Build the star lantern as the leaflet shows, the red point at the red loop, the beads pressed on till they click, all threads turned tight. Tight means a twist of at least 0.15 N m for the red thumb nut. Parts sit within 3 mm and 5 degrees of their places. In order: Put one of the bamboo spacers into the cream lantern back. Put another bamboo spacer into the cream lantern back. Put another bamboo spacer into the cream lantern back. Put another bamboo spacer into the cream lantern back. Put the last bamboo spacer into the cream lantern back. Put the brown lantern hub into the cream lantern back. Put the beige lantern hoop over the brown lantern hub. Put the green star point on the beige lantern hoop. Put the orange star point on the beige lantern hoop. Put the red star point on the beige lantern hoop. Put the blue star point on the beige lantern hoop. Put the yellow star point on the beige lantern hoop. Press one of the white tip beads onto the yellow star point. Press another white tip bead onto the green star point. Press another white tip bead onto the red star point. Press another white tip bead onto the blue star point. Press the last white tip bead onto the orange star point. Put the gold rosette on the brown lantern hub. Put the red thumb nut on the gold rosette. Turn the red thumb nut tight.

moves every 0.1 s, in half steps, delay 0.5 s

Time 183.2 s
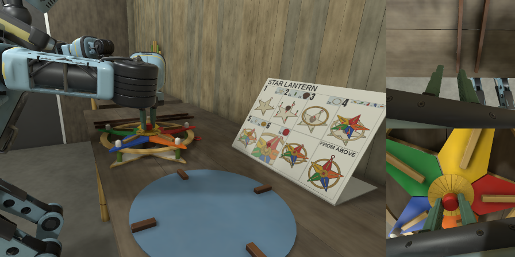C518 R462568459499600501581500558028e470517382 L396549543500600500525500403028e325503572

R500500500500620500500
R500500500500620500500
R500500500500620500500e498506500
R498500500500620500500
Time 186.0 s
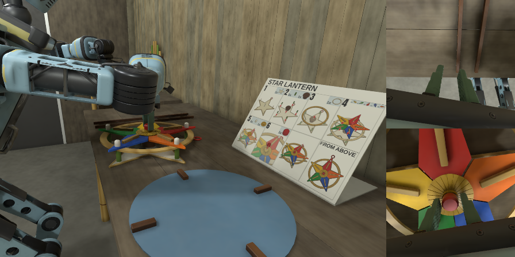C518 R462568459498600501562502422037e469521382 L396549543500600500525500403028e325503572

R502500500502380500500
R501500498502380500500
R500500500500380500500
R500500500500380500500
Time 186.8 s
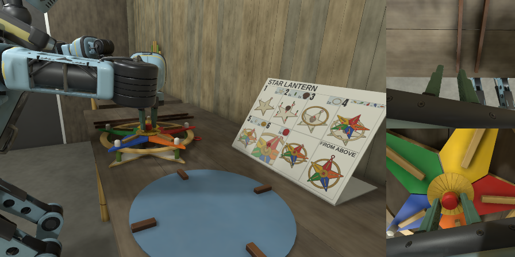C518 R462568459499600501564501577037e470517382 L396549543500600500525500403028e325503572

R500500500502380501500e501492496
R500500500502380501500
R500500500500380500500
R500500500500396500484
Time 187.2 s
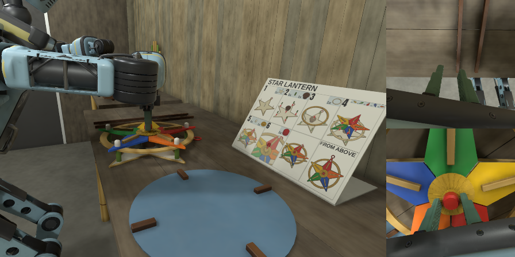C518 R462568459499600500481500598037e470516382 L396549543500600500525500403028e325503572

R500500500500480500500e500496500
R500500500500568500500
R502500500500612500500
R502500500500620498500e500504500
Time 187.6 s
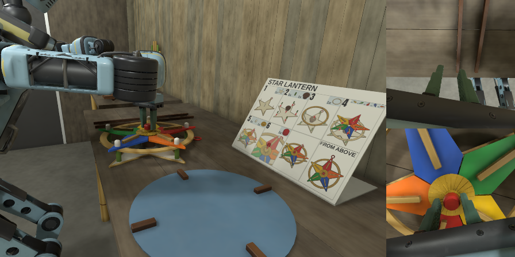C518 R462568459499600501412499547037e470515382 L396549543500600500525500403028e325503572

R500500500500620498500
R500500500500620500490
R500500500498620500500e500502500
R500500500498620500500
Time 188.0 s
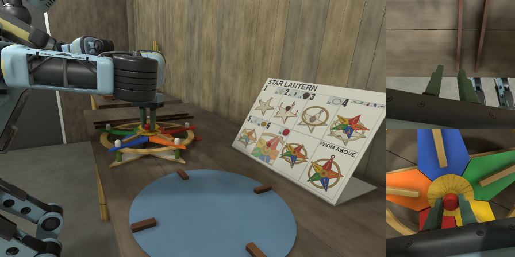C518 R462568459499600501413499550028e470514382 L396549543500600500525500403028e325503572

R500500500498620500500
R500500500498620500500
R500500500498618500500e499504504
R500500500498618500500
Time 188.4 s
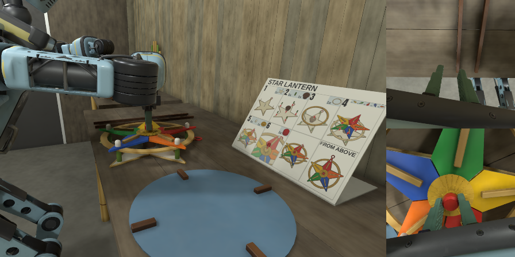C518 R462568459499600501484499599028e470516382 L396549543500600500525500403028e325503572

R500500498498620500500
R498500499499620502500e499506504
R498500500499620502500
R498500500499620502500
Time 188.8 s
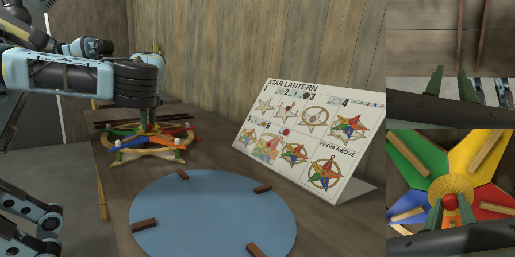C518 R462568459499600501567500574028e470518382 L396549543500600500525500403028e325503572

R498500500499620502500e499508502
R500500500499620502500
R500500500500620502500e500504500
R500500500500620502500
